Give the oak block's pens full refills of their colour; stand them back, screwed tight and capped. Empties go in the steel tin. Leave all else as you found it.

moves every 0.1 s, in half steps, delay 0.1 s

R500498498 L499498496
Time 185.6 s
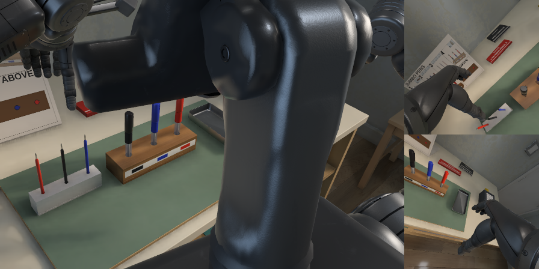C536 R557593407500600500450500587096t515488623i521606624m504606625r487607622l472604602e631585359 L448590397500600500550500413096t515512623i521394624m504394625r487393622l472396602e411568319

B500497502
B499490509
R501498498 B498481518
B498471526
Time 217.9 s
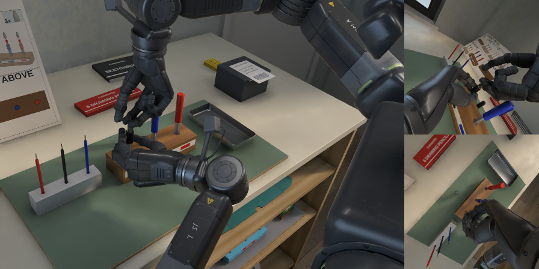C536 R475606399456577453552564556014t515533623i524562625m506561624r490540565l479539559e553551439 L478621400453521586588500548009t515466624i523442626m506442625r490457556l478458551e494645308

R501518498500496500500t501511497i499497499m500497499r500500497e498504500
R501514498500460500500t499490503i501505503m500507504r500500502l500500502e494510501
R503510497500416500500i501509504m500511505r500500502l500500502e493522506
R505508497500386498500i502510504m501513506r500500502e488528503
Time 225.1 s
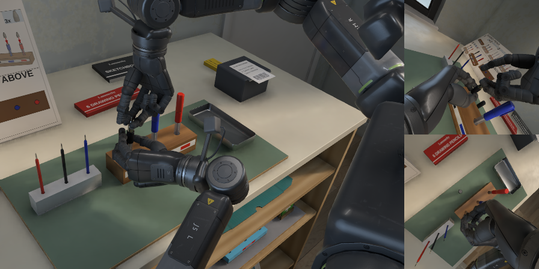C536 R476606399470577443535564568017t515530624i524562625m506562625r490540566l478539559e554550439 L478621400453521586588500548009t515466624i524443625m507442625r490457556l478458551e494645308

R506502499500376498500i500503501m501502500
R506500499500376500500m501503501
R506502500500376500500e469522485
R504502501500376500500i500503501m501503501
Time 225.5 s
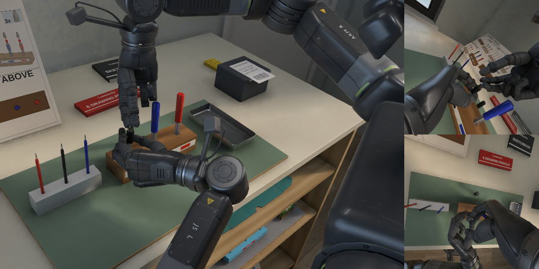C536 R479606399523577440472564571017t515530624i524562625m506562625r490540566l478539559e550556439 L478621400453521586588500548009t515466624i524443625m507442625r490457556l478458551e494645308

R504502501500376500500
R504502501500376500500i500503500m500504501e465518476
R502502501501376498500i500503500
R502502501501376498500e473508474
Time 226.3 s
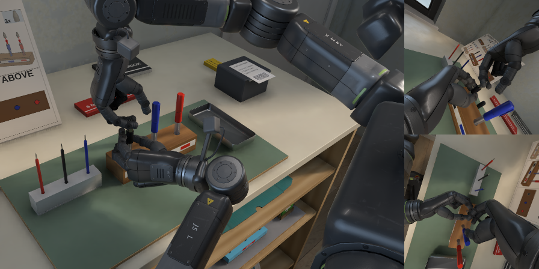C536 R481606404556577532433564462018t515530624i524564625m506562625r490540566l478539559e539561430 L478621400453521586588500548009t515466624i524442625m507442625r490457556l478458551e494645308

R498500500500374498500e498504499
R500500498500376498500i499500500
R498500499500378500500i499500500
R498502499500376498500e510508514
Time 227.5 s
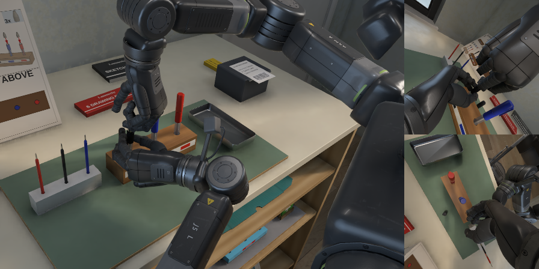C536 R474606403439576521573565476018t515530624i524564626m506563625r490540566l478539559e545565438 L478621400453521586588500548009t515466624i524443625m506442625r490457556l478458551e494645308

hold
hold
R502492500
R502482500i498499500m502507502
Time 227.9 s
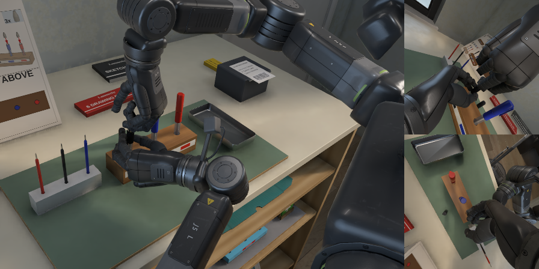C536 R474606403439576520573565477018t515530624i524564625m506563625r490540566l478539559e545566438 L478621400453521586588500548009t515466624i524443625m506442625r490457556l478458551e494645308

R502476500
R504476499500502500500m501503501
R504484499500538500500m501500500
R502492501500584500500i501500500m500498499e484482479
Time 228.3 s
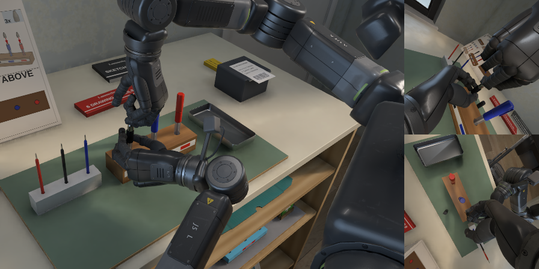C536 R475602403439576522572564475021t515530624i522563625m508569627r490540566l478539559e545564438 L478620400453521586588500548009t515466624i524443625m506442625r490457556l478458551e494645308

R500498500500612500500m499495498e479482472
R502498501500620502500i502501500m499495498
R504500501500622502500m499496499
R504500501500622502500e484488477
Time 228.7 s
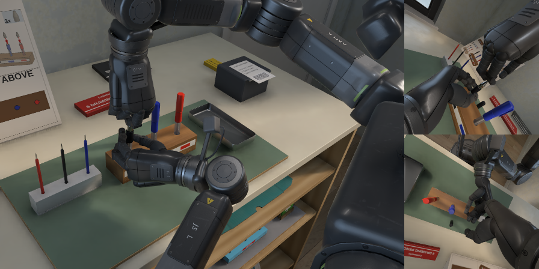C536 R476602405472576558534564431019t515530624i524563625m507565625r490540566l478539559e541561433 L477620400453521586588500548009t515466624i524443625m506442625r490457556l478458551e494645308

R504498499500622500500
R506496499500622502500
R506498499500622502500e494496491
R506500499500620502500
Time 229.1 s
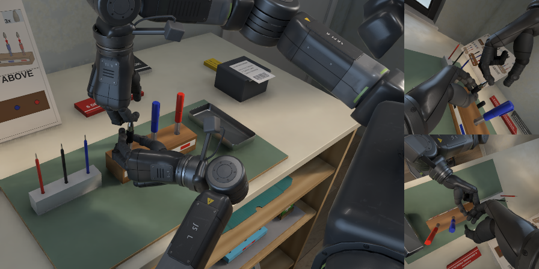C536 R479602405526576559470565430018t515530624i524564625m507563625r490540566l478539559e538559429 L478620400453521586588500548009t515466624i524443625m506442625r490457556l478458551e494645308

R505498497500622502500e505494503
R505498497500624500500
R505498495500622500500e513490511
R503500495502622501500
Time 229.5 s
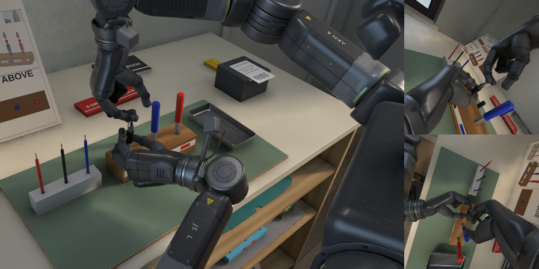C536 R481602403562576519427565477018t515530624i524564625m507563625r490540566l478539559e539558430 L478621400453521586588500548009t515466624i524443625m506442625r490457556l478458551e494645308

R503498495502622501500
R503498495500622502500e527490524
R501498496500622500500
R499498494500624500500e530484521
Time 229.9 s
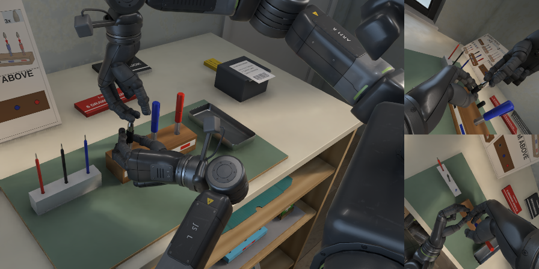C536 R481603400555577467435564540018t515530624i524564625m507563625r490540566l478539559e544556434 L478620400453521586588500548009t515466624i524443625m506442625r490457556l478458551e494645308

R497498495500624500500
R499498496500622502500e531480517
R500500498500622502500
R497498497500622500500e523470502
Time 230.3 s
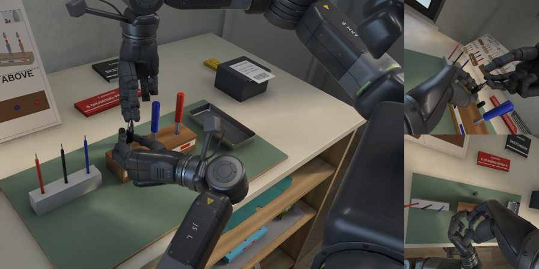C536 R479603399510577437488564576018t515530624i524564625m507563625r490540566l478539559e550553438 L478620400453521586588500548009t515466624i524443625m506442625r490457556l478458551e494645308

R496504499500622500500
R496510499500616500500
R500516500500582500500
R501514498500534500500
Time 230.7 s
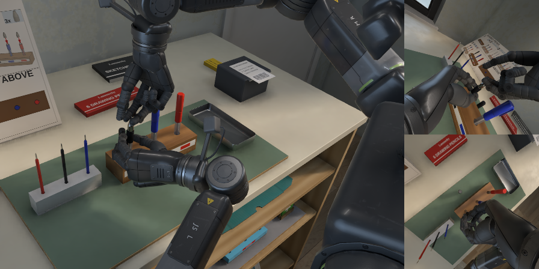C536 R476605399460577449547564561018t515530624i524564625m507563625r490540566l478539559e554548438 L478620400453521586588500548009t515466624i524443625m506442625r490457556l478458551e494645308

R502510500500470498500e497510503
R504506499500416498500e489522505
R504502499500384498500i499501501
R506500499500376500500i499502501m500502501
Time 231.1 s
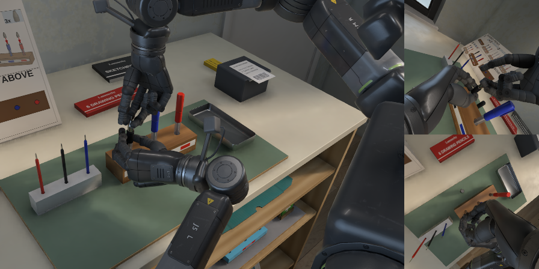C536 R477606399476577441529564571017t515530624i524562625m506562625r490540566l478539559e554549439 L478621400453521586588500548009t515466624i524443625m506442625r490457556l478458551e494645308

R506502499500376500500i499502501m500503501e474528494
R506502499500376500500
R506502499500376498500
R506502500500376498500m500503501e466518478
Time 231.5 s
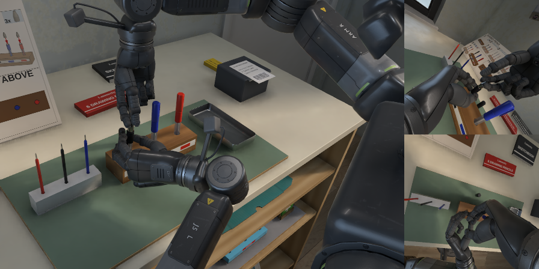C536 R479606399529577443464564568017t515530624i524562625m506562625r490540566l478539559e549555438 L478621400453521586588500548009t515466624i524443625m506442625r490457556l478458551e494645308

R504502501500376500500i500502501
R505500503500376500500m501504501 Lt502481493i497510496m500505498
R505502503500376498500i500502501
R503502503501374498500e473510476
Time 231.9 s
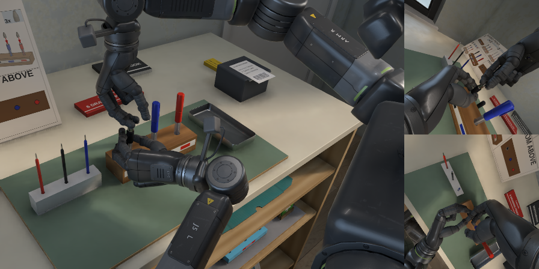C536 R481606401562577485425564518018t515530624i524563626m506563625r490540566l478539559e543558434 L478621400453521586588500548009t515466624i523443625m506442625r490457556l478458551e494645308

R500502502500376500500
R500500502500376500500i499502500
R500502502500376498500m501504502e489506490
R499502502500374498500
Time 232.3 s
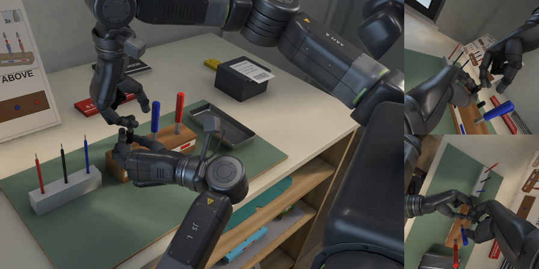C536 R480606404552577538438564456018t515530624i524564626m506563625r490540566l478539559e539560430 L478621400453521586588500548009t515466624i523442625m507442625r490457556l478458551e494645308

R498500500500376498500i499501500
R498502500500376498500e504510509
R500502500500374498500i499500499
R500502498500376498500
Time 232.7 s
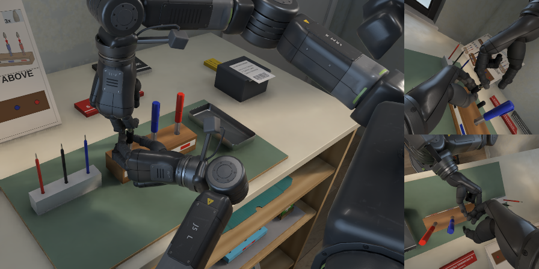C536 R478606405505577564493564424018t515530624i524564626m506562625r490540566l478539559e539561430 L478621400453521586588500548009t515466624i523442625m507442625r490457556l478458551e494645308

R500502498501378498500m501505502e516512521
R499500496502376500500
R499500496500376498500
R501502496500378498500m501506502e521516526
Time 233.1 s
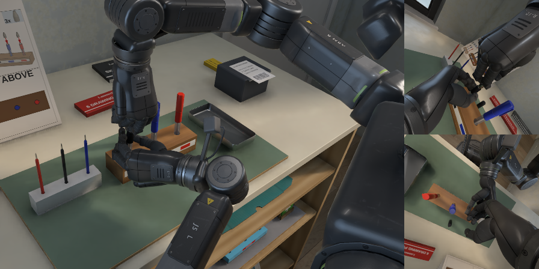C536 R475606404455576547553565445018t515530624i524564625m506562625r490540566l478539559e542563435 L478620400453521586588500548009t515466624i523442625m507442625r490457556l478458551e494645308

R501502496500414498500i499500501
R501502498501460498500m502506502
hold
R501502498500498500500m502507502
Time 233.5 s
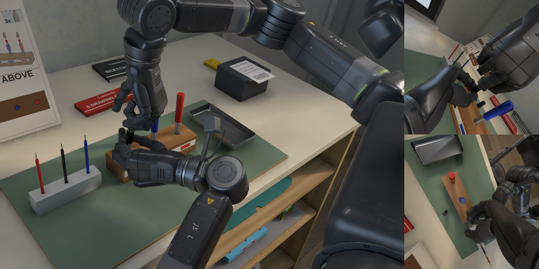C536 R474606403439577520573564476018t515530624i524563625m506562625r490540566l478539559e545565438 L478621400453521586588500548009t515466624i523442625m507442625r490457556l478458551e494645308

hold
hold
R502492500
R502482500
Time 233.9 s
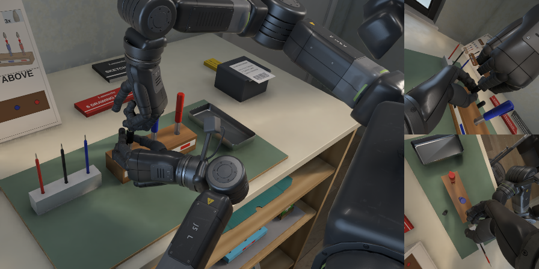C536 R474606403439576520573564476018t515530624i524564626m506564626r490540566l478539559e545565438 L478621400453521586588500548009t515466624i523443625m507442625r490457556l478458551e494645308

R501476498
R504476499502506500500m501503500
R504484499500546500500m500500499
R502494501500590500500i501499499m500499499e482484478
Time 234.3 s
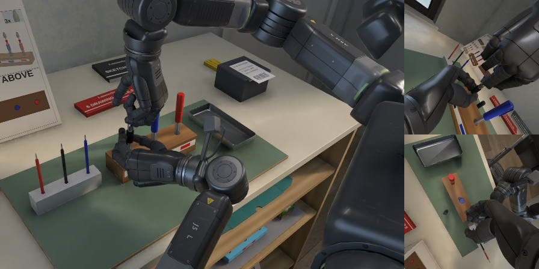C536 R475602403440576523572564473021t515530624i523564626m508569627r490540566l478539559e545563438 L478620400453521586588500548009t515466624i523442625m507442625r490457556l478458551e494645308

R500500500500616500500m499496499
R502498501500620502500i501500500m499496499e479482472
R504498499500622502500m499496499
R506498500500622502500 Lt501482493i499510496m499507497
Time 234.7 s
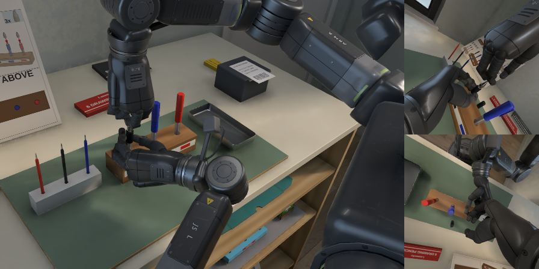C536 R476602405474576559531564430019t515530624i524563625m507565626r490540566l478539559e541560433 L477620400453521586588500548009t515466624i523442625m507442625r490457556l478458551e494645308

R506500499500622500500e487492481
R506500499500620500500
R504498499500620502500
R506500499502622501500e499494496
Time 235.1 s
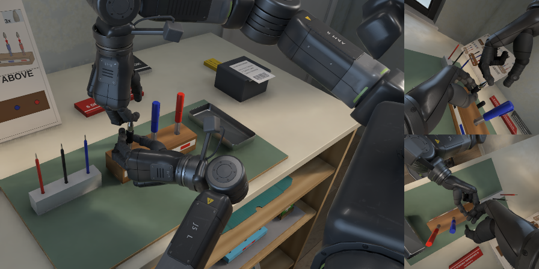C536 R479602405528576558467564431019t515530624i524564626m506564625r490540566l478539559e539558429 L478620400453521586588500548009t515466624i523442625m506442625r490457556l478458551e494645308

R505500497502622501500
R505498495500620502500
R503498495500622502500e516494515
R503498497500622502500
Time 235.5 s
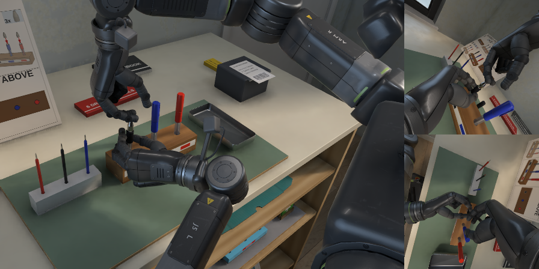C536 R481603403562576518426564480019t515530624i524564626m506564625r490540566l478539559e539558429 L478620400453521586588500548009t515466624i523442625m506442625r490457556l478458551e494645308

R501498496500622502500e521488519
R500498494500622500500
R500498494500622500500e528484522
R501500496500622500500
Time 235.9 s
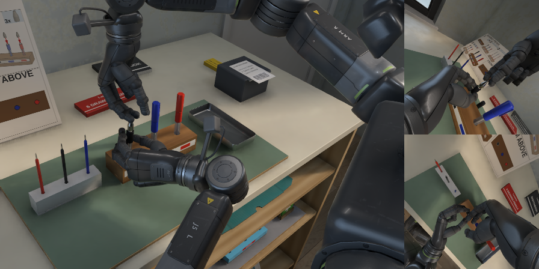C536 R481603400554577465436564542019t515530624i524564626m506564625r490540566l478539559e544555434 L478620400453521586588500548009t515466624i523442625m506442625r490457556l478458551e494644308

R499506496500622502500e532484521
R497512497500612500500
R499514496500572500500
R500514498500522500500
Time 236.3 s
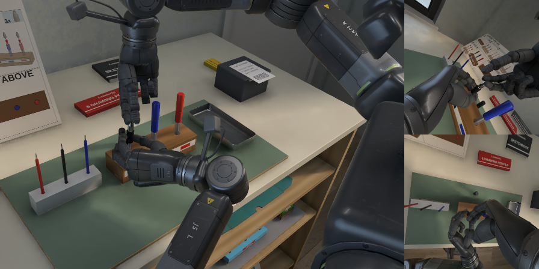C536 R479605398512577437486564575018t515530624i524563625m506564625r490540566l478539559e550552438 L478620401453521586588500548009t514466624i523442625m506442625r490457556l478458551e494645308

R502508500502458500500e486508493
R502504500501408498500e474514486
R502502500500384498500
R502502501500378498500
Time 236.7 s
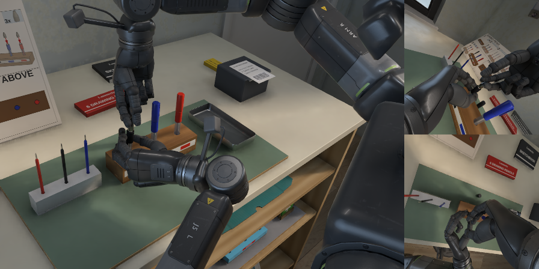C536 R479606399533577445461564566017t515530624i524562625m506562625r490540566l478539559e549553437 L478621400453521586588500548009t515466624i523442625m506442625r490457556l478458551e494645308

R504500501500376500500i500502500m500502501e470518479
R504500501500374500500
R502500501500376500500i499502500m500503501
R500500502500378498500m501503501e474514478
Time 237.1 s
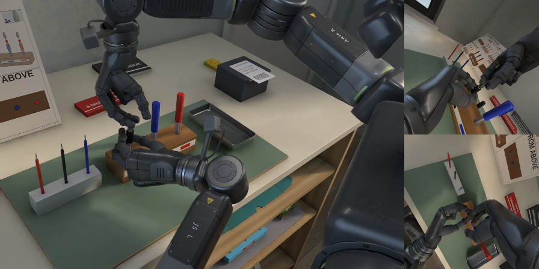C536 R481606402564577496423564505018t515530624i524563625m506562625r490540566l478539559e541558432 L478621400453521586588500548009t514466624i523442625m506442625r490457556l478458551e494645308

R500500502500378498500
R499500502500376500500e486506487
R498500500500376500500i499501501m501504502
R498500500500376500500e498504499
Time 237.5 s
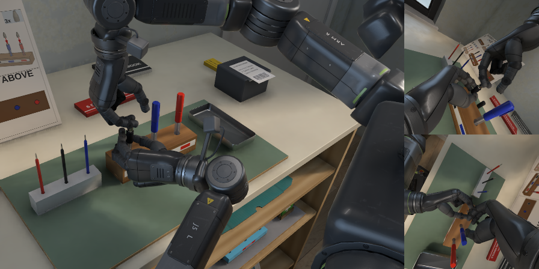C536 R480606404550577540440564452018t515530624i524564625m506562625r490540566l478539559e539560430 L477620400453521586588500548009t514466624i523442625m506442625r490457556l478458551e494645308

R500500500500378498500
R498500500500378498500
R498502499500376498500m501505501e510508514
R499502496500376500500i499500500
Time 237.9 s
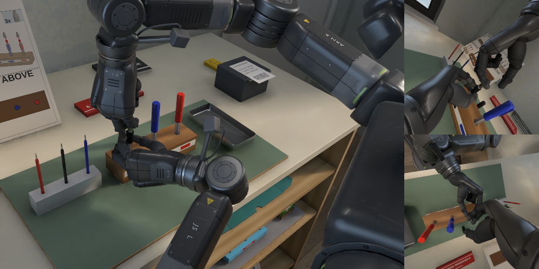C536 R477606405502577564497564423018t515530624i524564626m506562625r490540566l478539559e539561430 L478621400453521586588500548009t515466624i523442625m506442625r490457556l478458551e494645308

R499502496500378500500
R499502496500378498500e518514524
R501500496501376498500i500501500
R501500496501384498500m502506502
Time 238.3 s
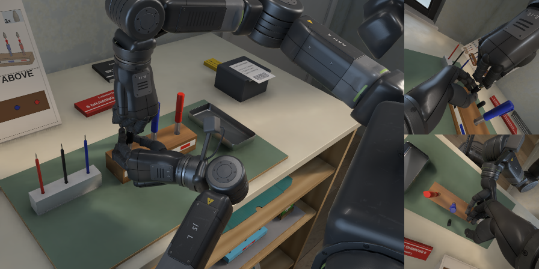C536 R475606404453576544556564448017t515530624i524563626m506562625r490540566l478539559e542563435 L478620400453521586588500548009t514466624i523442625m506442625r490457556l478458551e494645308

R501502496500424498500
hold
Rm501506502
hold
